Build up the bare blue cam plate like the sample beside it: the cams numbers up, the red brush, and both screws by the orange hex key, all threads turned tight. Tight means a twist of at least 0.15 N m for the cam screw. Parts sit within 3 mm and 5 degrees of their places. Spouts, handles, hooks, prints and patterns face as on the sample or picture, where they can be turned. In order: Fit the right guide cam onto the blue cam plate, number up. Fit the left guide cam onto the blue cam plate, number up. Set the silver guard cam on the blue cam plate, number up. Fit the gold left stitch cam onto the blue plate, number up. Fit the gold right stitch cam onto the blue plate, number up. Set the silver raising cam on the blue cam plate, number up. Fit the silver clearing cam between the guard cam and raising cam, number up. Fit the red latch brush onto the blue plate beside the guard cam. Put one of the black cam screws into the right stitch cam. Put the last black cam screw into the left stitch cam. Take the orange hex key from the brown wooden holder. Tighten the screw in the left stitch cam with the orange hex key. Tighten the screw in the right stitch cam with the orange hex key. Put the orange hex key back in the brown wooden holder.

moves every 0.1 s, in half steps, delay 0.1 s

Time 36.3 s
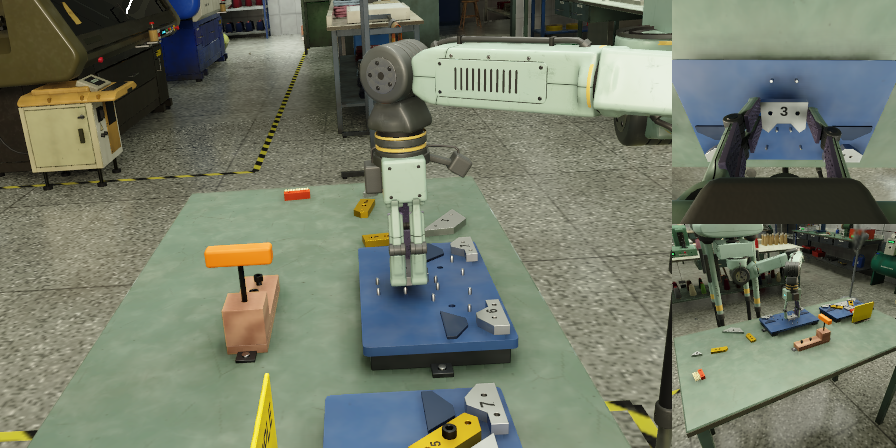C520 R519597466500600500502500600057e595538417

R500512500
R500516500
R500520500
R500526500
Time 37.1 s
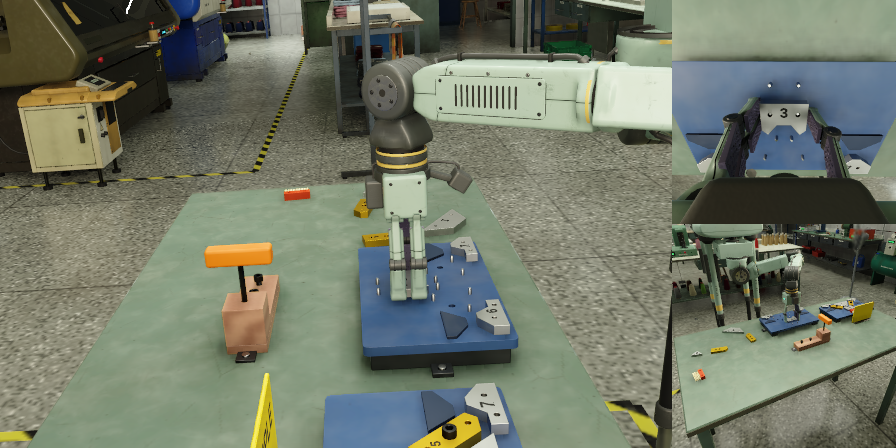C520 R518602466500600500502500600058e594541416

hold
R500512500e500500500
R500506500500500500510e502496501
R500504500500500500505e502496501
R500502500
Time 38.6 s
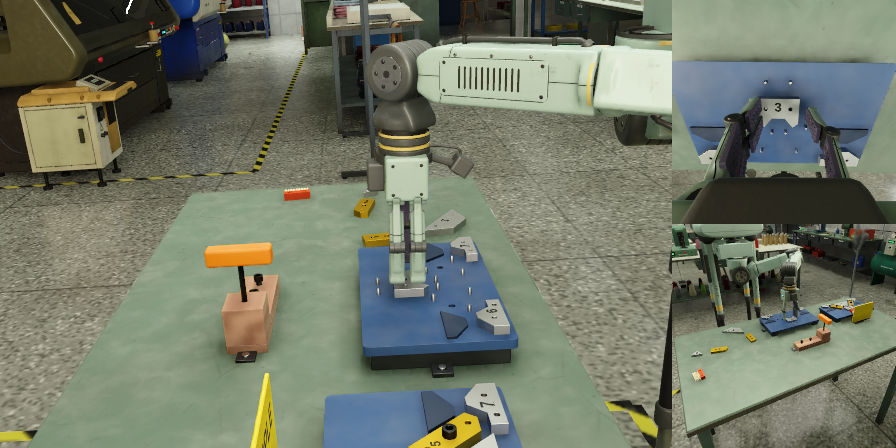C520 R518596469495600499501501600052e595538417

R493478614498494529500e461466520
R493492631503494519500e432474529
R494504635509494507500e405480544
R494512633510492492500e391484555
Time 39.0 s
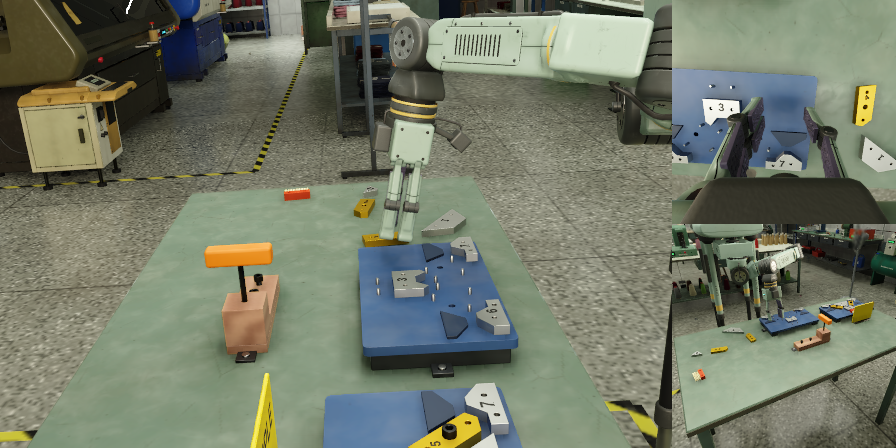C520 R517592495479598497496502600052e585531422

R497520632509492482500e379494570
R497528615503494474500e383502580
R499530595499496473500e399506580
R500526566499498481500e432510558
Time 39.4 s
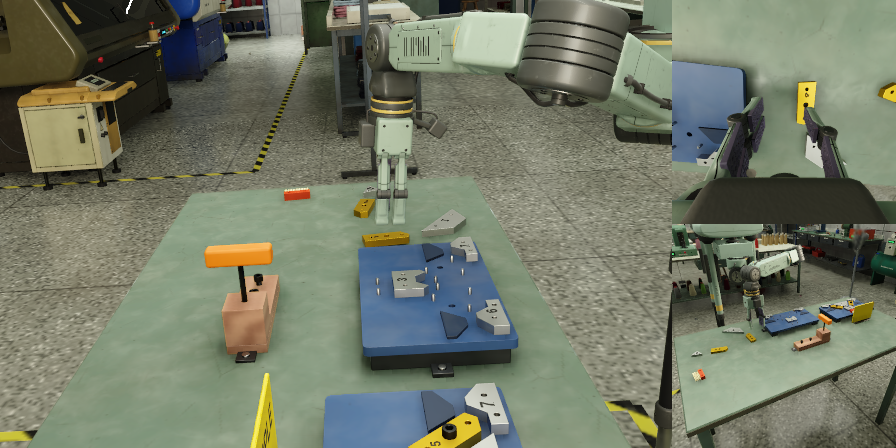C520 R516596521494600500491499600052e560529437

R499518533500500492500e470508527
R499508510
R499502502
hold
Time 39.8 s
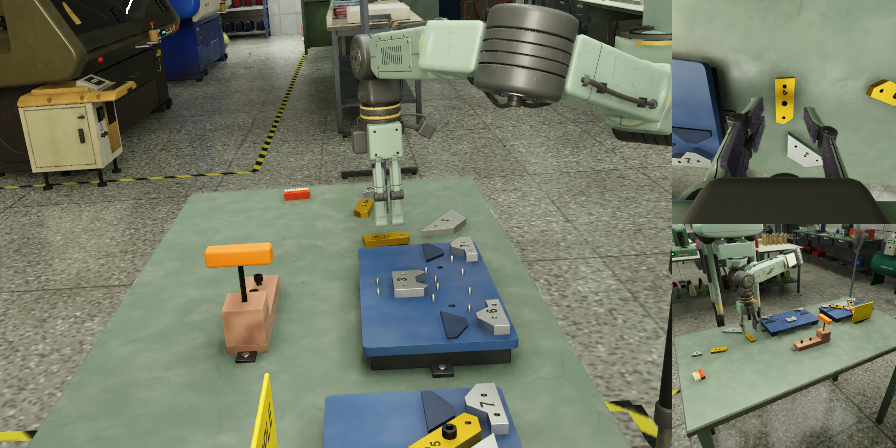C520 R516600528500600500490500600052e551530445

hold
hold
R499514502
R499528502
R499538502
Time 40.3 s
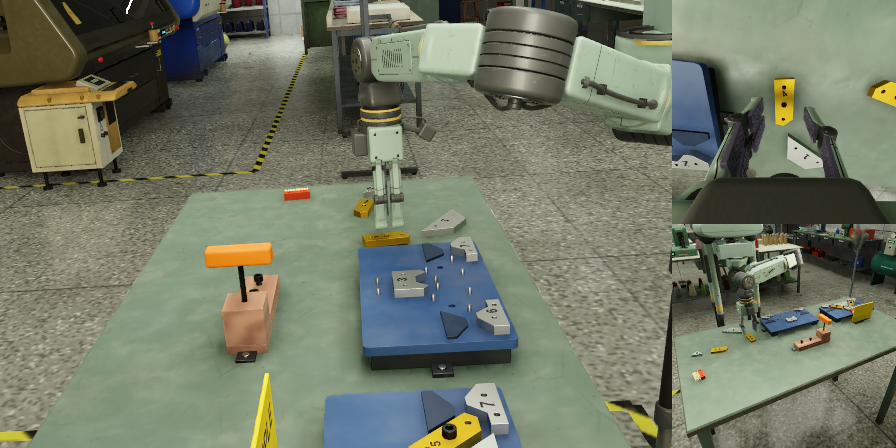C520 R516602528500600500490500600052e551531445

R498538499500500500465
R500528500
R500514500
hold
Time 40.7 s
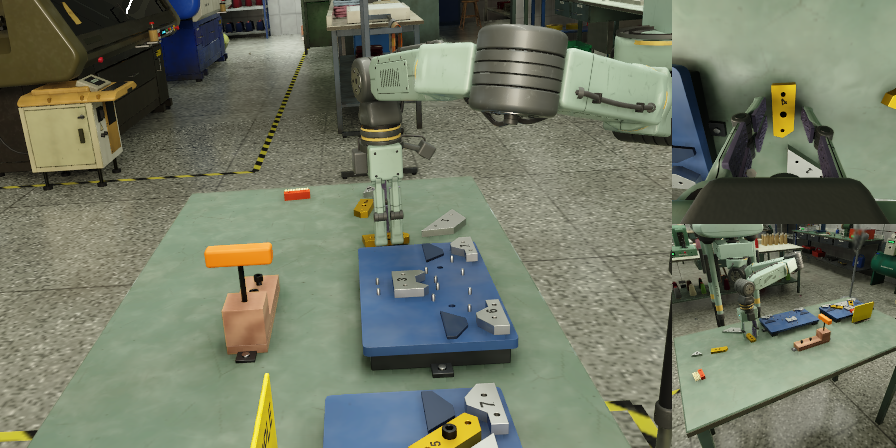C520 R516608528500600500490500600041e549535445

hold
R500500500
hold
R500498500500500500490
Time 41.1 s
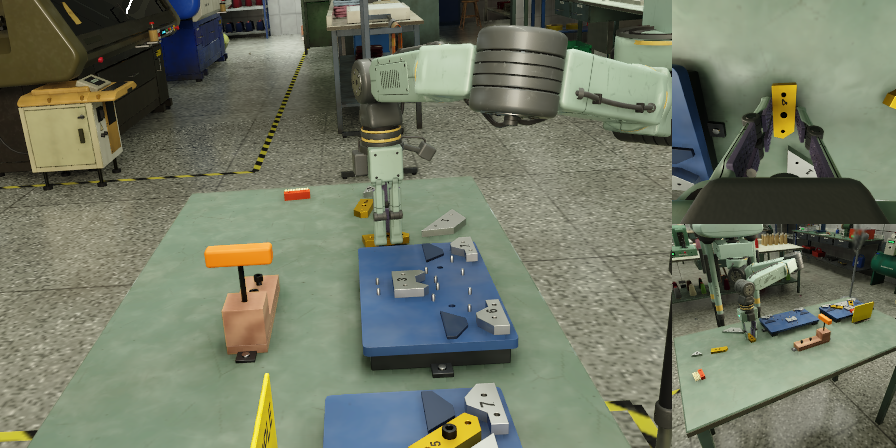C520 R516609528500600500490500600028e549535445

R501488498502502501500
R502472492501504502500
R505452474501510511500e537472473
R508436450501518519500e565468452
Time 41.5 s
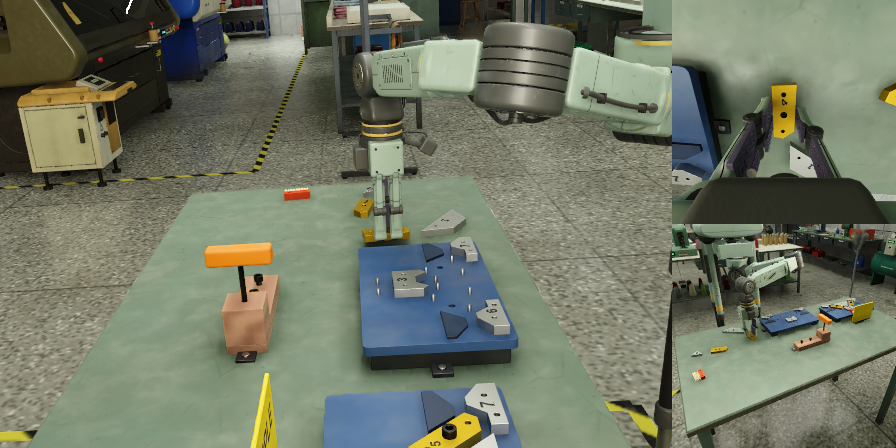C520 R516605527498600501493499600028e550534444

R513436416500526523500e597482427
R520448389496534522500e623496416
R524464376490540512500e622510426
R524476368485542500500e615522438
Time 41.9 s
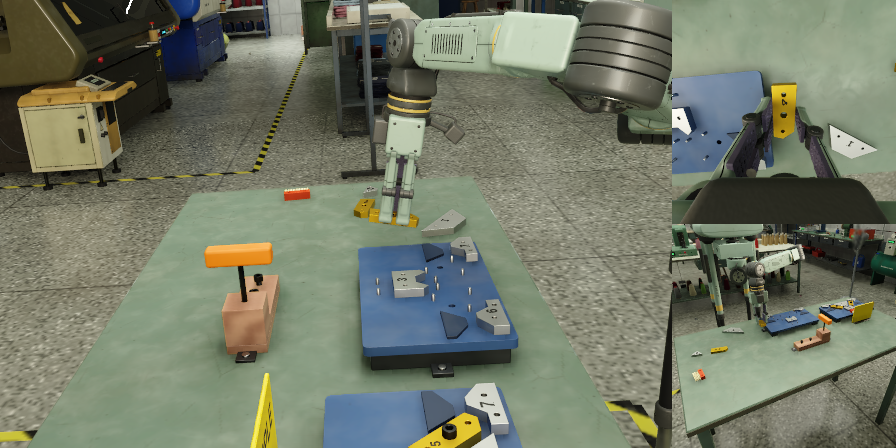C520 R520592507482598502515501599028e570530429

R525486366485544496500e609530451
R525496366485542494500e607534459
R527504366489540487500e593538470
R527510364495538480500e583536479
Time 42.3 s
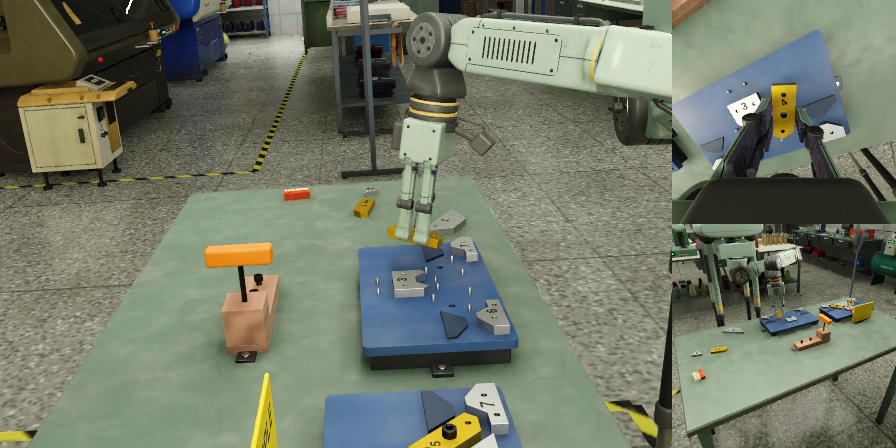C520 R525590478485599497545510589028e595537417

R525518378500532477500e562534486
R521524400503524480500e542532491
R514520433504514487500e526520495
R506512464
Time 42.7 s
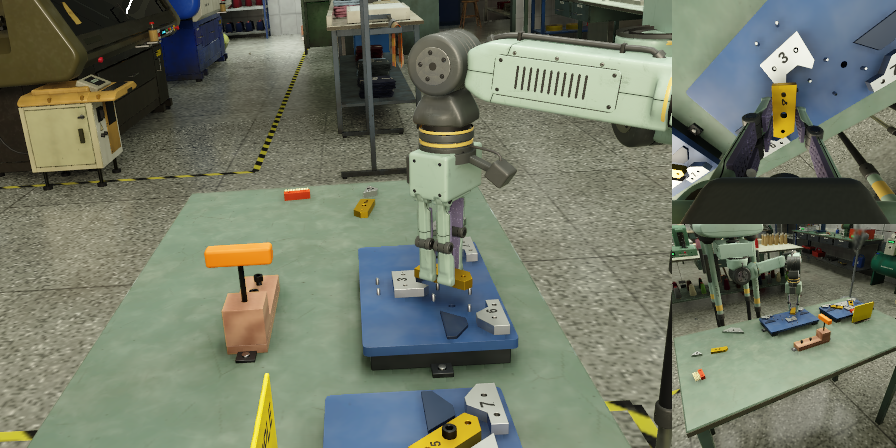C520 R530594454499600500564501577028e610545414

R502506486
hold
R500502500
hold
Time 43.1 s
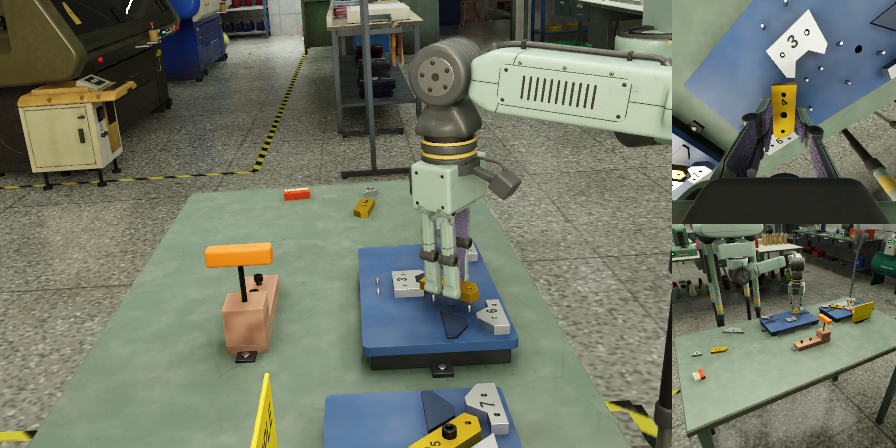C520 R531595451500600500565500576028e612546413

hold
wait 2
R500504500
R500510500
R499514502
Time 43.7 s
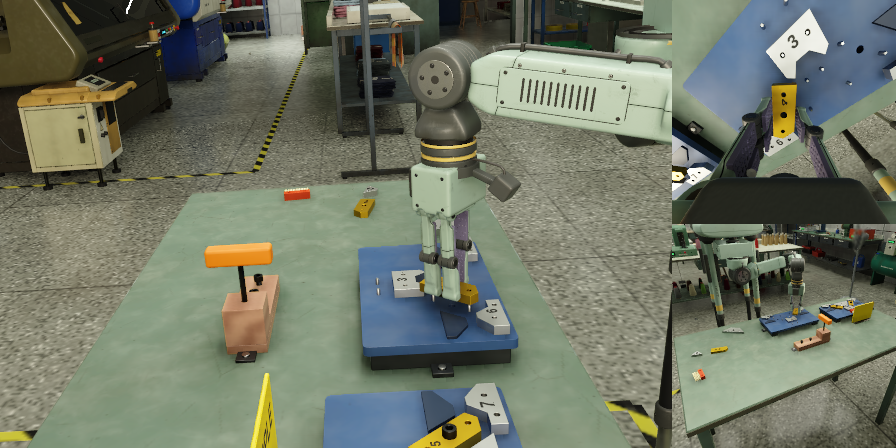C520 R531597451500600500565500576028e612547413

R500512500
R500514500
R500516500
R500510500
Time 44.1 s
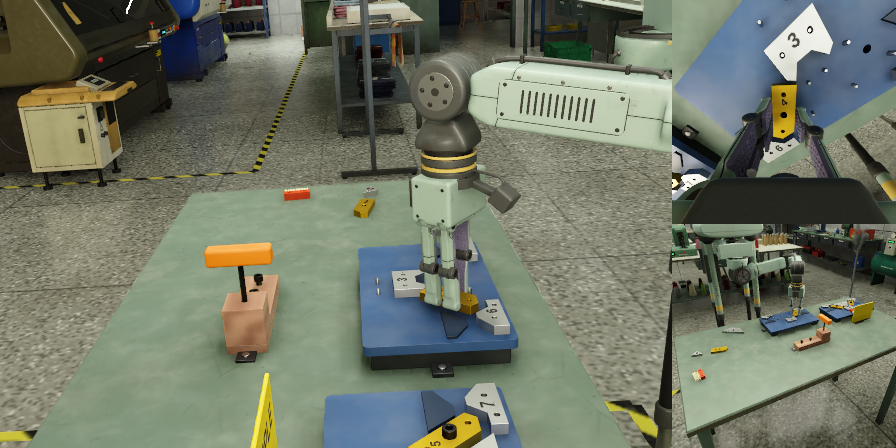C520 R531600451500600500565500576028e612549413

hold
hold
R500504500500500500510
R500502500500500500505
hold
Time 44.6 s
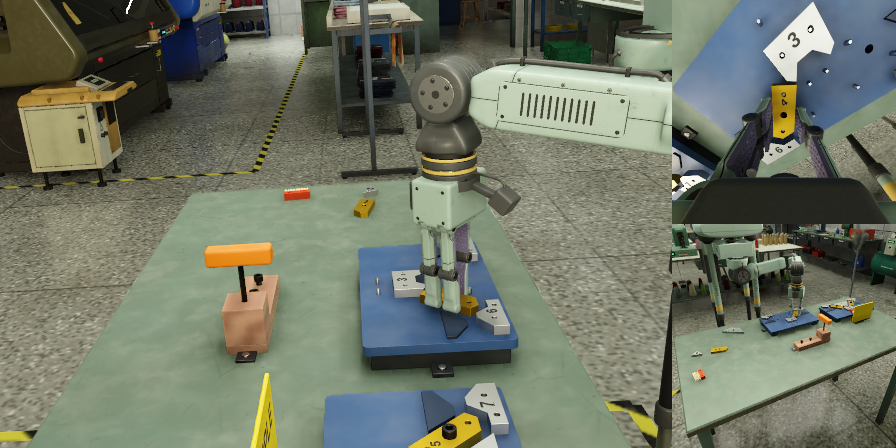C520 R531600451500600500565500576028e612549413

hold
hold
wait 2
R500488500
R499476504
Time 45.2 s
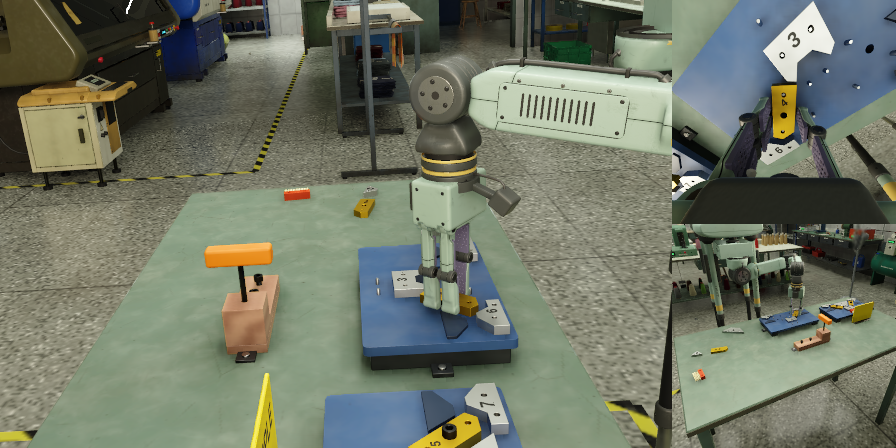C520 R531600451500600500565500576033e612549413

R495472526499504502500e484478504
R489476553497510503518e470476504
R483482584495518509500e453482506
R476486610494526515500e435484509
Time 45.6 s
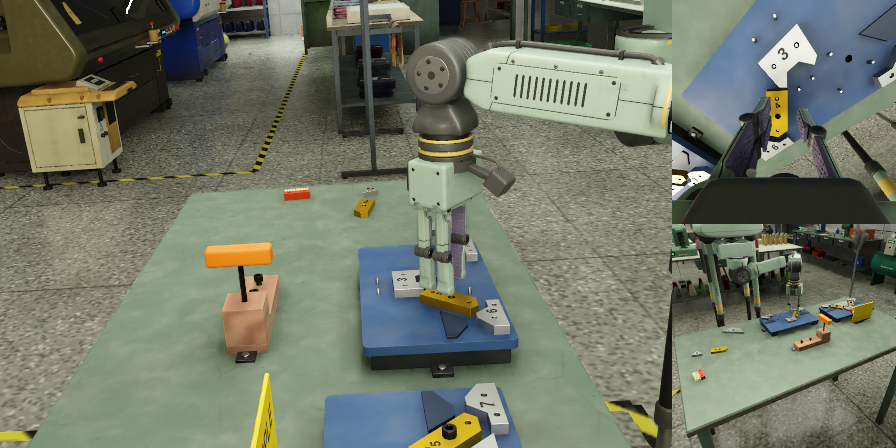C520 R530595456499600499567502574033e609545414

R475488622493532517500e422484514
R474492630497536518500e411482523
R475496628499538512500e403484529
R473498634500542508500e387488541
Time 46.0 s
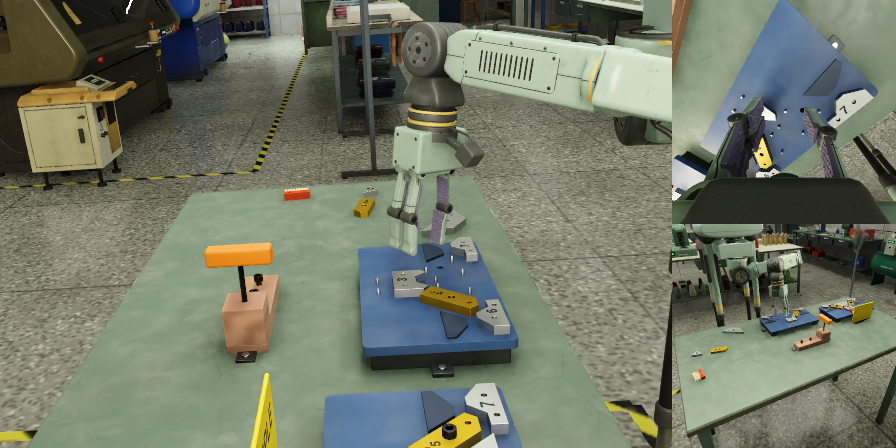C520 R524593482486599496581513556051e593541417

R474502632500542506500e386492552
R474502630502544507500e392494559
R474502630502544509500e399494565
R473504634502544509500e398500576
